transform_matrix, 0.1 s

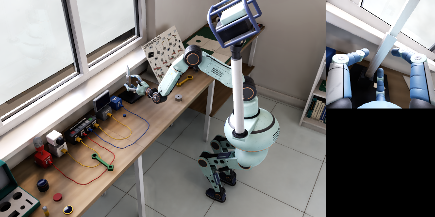R 659 236 117, 100 -7 1, -7 -100 -4, 60, tips 0 -39 146, 34 17 146, -33 18 145. Base. Camera -505 1546 1309, 44 -64 -63, -83 -57 0
matrix: -0.012 -0.068 0.998 0.659 -0.035 -0.997 -0.069 0.236 0.999 -0.036 0.010 0.117; gripper: 0.060; thumb: 0.000 -0.039 0.146; index: 0.034 0.017 0.146; middle: -0.033 0.018 0.145
base: 0.000 0.000 0.000

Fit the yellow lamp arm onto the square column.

matrix: -0.012 -0.069 0.998 0.657 -0.035 -0.997 -0.069 0.236 0.999 -0.036 0.010 0.118; gripper: 0.050; thumb: 0.000 -0.032 0.146; index: 0.030 0.016 0.147; middle: -0.030 0.016 0.146
